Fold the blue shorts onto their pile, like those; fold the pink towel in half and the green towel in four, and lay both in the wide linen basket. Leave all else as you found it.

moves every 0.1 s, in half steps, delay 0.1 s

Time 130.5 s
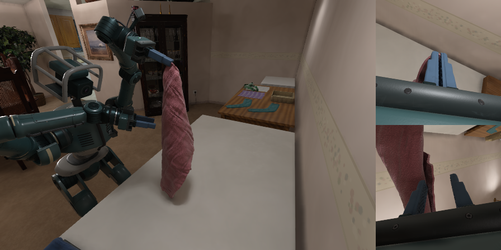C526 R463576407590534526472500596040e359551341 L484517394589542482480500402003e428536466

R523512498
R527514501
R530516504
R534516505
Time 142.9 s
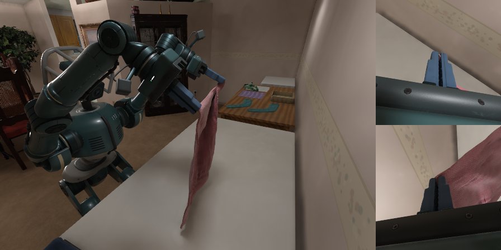C526 R506538344572568491437571533003e403545360 L530533401586550495494500400003e459542467

B551501502
B539501502
B524500501
B509500500
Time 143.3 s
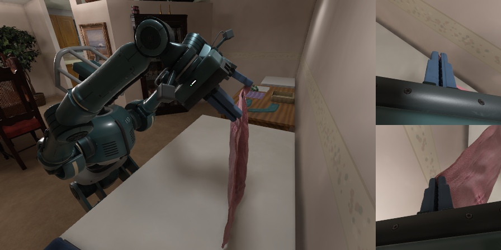C526 R526539335572569491437570533003e425545349 L550533392586550496495500400003e481542456

hold
hold
hold
hold
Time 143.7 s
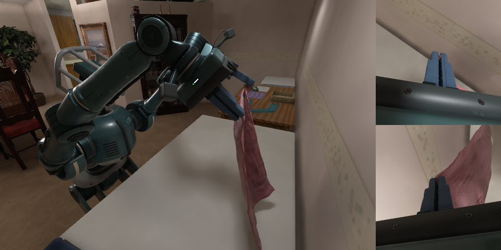C526 R525538335573568491437571533003e425545349 L549533392587550496495500400003e481542456

hold
hold
hold
R489504503 L489504503
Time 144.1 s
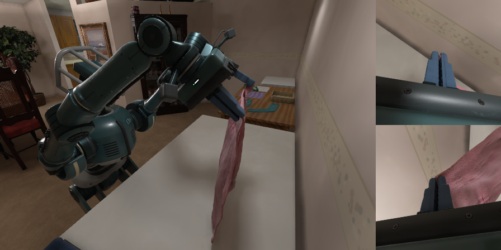C526 R525538335572568491437571533003e425545349 L549533392587550496495500400003e481542456

R475508508 L477508508
R464510509 L468510512
R463512512 L467514514
R463516514500502500500 L467518514
